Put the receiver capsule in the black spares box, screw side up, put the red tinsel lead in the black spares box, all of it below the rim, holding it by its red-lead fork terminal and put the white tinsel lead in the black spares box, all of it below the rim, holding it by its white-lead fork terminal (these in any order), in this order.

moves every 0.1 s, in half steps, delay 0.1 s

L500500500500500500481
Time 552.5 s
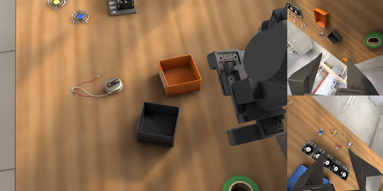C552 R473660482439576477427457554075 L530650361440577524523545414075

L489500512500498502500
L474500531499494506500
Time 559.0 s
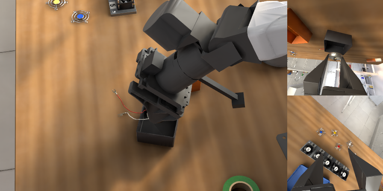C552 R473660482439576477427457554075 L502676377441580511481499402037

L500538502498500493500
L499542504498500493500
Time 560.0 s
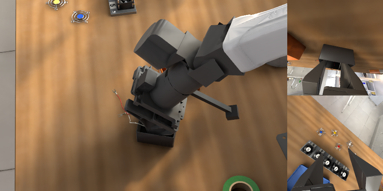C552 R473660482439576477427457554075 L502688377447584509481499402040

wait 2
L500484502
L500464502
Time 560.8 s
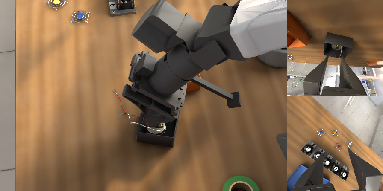C552 R473660482439576477427457554075 L501676378447584510479499402037

L477482525501526502500
L472494532501534502496
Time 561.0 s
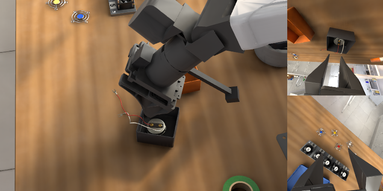C552 R473660482439576477427457554075 L499674380448584515471499404033

L467498535501538502500
L466498539503540503495
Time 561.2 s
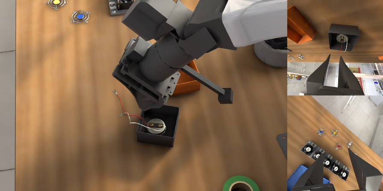C552 R473660482439576477427457554075 L496674383449584522460499408029

L466500539503540503500
L468502540503540505495
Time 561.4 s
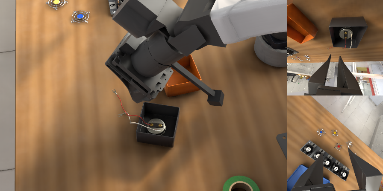C552 R473660482439576477427457554075 L493674387452583529448500414024

L471504536503540505500
L472506530501538502497
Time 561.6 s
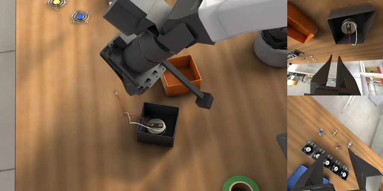C552 R473660482439576477427457554075 L490674391455582536438500422019

L474510529500536502500
L475516527498532500500
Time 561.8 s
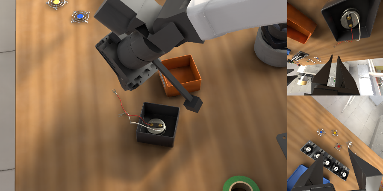C552 R473660482439576477427457554075 L488675394459582541428500430016

L473532528493528494500
L472546530490524491500
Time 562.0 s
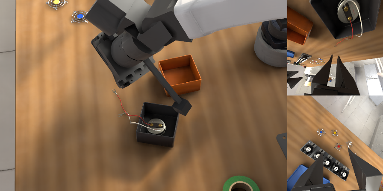C552 R473660482439576477427457554075 L485677396464583543422499437016

L478552523488518491500
L486544517490514491500
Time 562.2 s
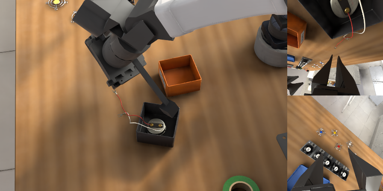C552 R473660482439576477427457554075 L483682399469585542418499442016

L494528509493508494500
L497512503497504497500
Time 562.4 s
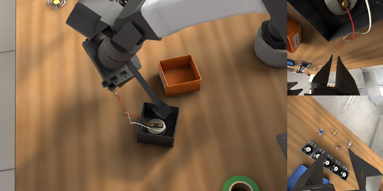C552 R473660482439576477427457554075 L482685400473587541417500445016

hold
hold
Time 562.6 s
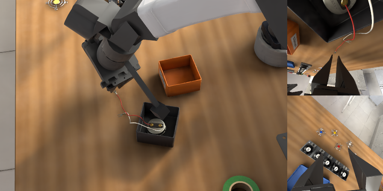C552 R473660482439576477427457554075 L482686400473587541416500445016

L500510500
L500518502501502502500
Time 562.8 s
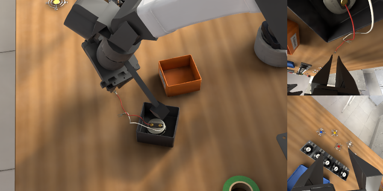C552 R473660482439576477427457554075 L482686400473587541416500445016

L500518502
L499516504
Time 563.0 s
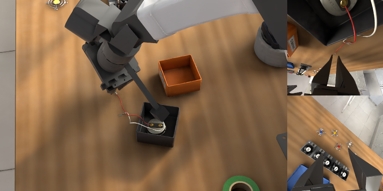C552 R473660482439576477427457554075 L482688400473587541416499446016

L500510502500500500500
hold
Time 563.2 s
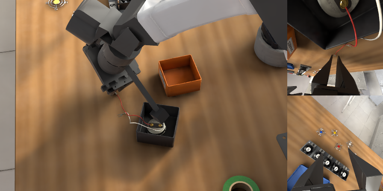C552 R473660482439576477427457554075 L482689400473587541416499446016

L500504500500500500495
hold
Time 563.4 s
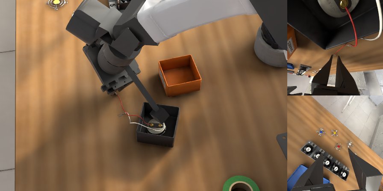C552 R473660482439576477427457554075 L482689400472587541416499446011

L501504502500500498497
hold
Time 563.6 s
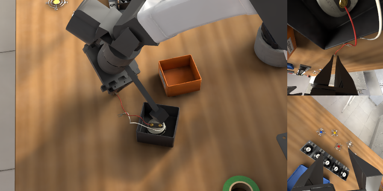C552 R473660482439576477427457554075 L482689400472587541416499446006

L502504500500500498497
hold
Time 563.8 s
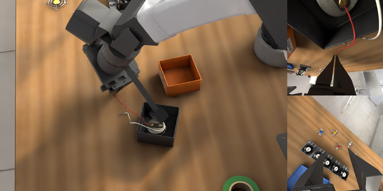C552 R473660482439576477427457554075 L482689400472587541416499445000

hold
hold
L501506502500500498513
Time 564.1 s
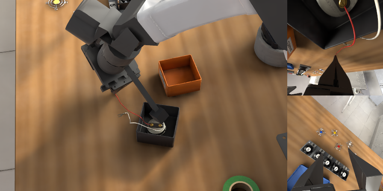C552 R473660482439576477427457554075 L482689400472587541416499445000

hold
hold
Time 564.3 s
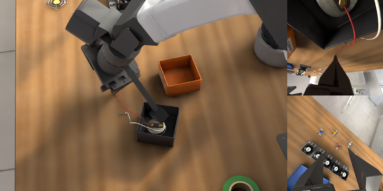C552 R473660482439576477427457554075 L482689400472587541416499445010

hold
L501506504
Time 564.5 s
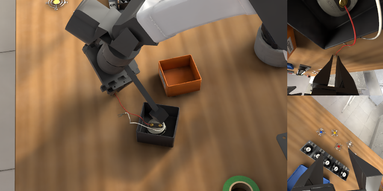C552 R473660482439576477427457554075 L482689400472587541416499445013

L496510507
L494512509500502500496
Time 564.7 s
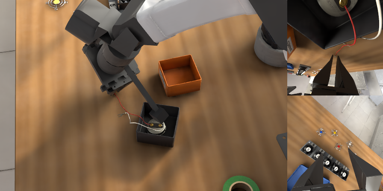C552 R473660482439576477427457554075 L482689400472587541416499445013

hold
L498510510502502500497
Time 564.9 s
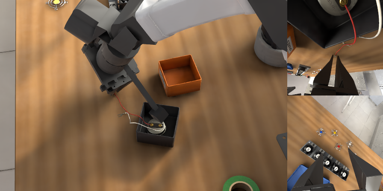C552 R473660482439576477427457554075 L482689400473588540416499445009

hold
L500510508502502499497
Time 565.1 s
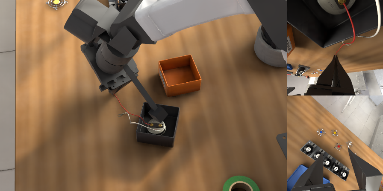C552 R473660482439576477427457554075 L481689401472587540416498445002

hold
hold
